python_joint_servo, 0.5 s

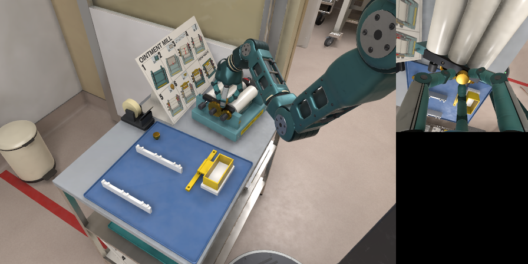R joints 6 20 88 24 -71 152, 560 8 159, 4 8 -100, -91 -40 -7, 30, tips 0 -23 152, 20 11 152, -21 12 152. Torso joints 829. Base. Camera -151 412 825, 64 -27 -72, -39 -92 0
arm.servo_j([0.098, 0.348, 1.542, 0.414, -1.240, 2.648])
arm.gripper.move(0.030)
arm.move_thumb(0.000, -0.023, 0.152)
arm.move_index(0.020, 0.011, 0.152)
arm.move_middle(-0.021, 0.012, 0.152)
torso.move(0.829)
base.move(0.000, 0.000, 0.000)

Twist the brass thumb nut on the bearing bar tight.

arm.servo_j([0.173, 0.555, 1.190, 0.793, -1.745, 1.590])
arm.gripper.move(0.029)
arm.move_thumb(0.000, -0.022, 0.153)
arm.move_index(0.019, 0.011, 0.153)
arm.move_middle(-0.019, 0.011, 0.152)
